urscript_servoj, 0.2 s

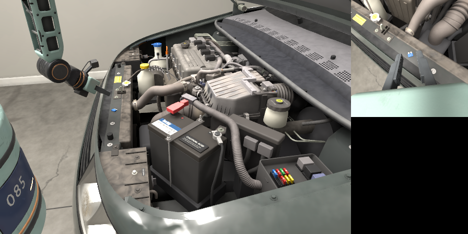R joints -70 63 5 117 -149 49 -6, 268 526 813, 53 51 -68, 70 -71 1, 28. Torso joints 224. Camera 414 -361 1240, 11 84 -53, 99 -15 -2
servoj([-1.2150, 1.0951, 0.0853, 2.0351, -2.5950, 0.8553, -0.1063])
rq_move(166)
set_torso([0.224])

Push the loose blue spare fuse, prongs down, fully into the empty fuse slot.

servoj([-1.1685, 1.1990, 0.0823, 1.9487, -2.7638, 0.8664, -0.0955])
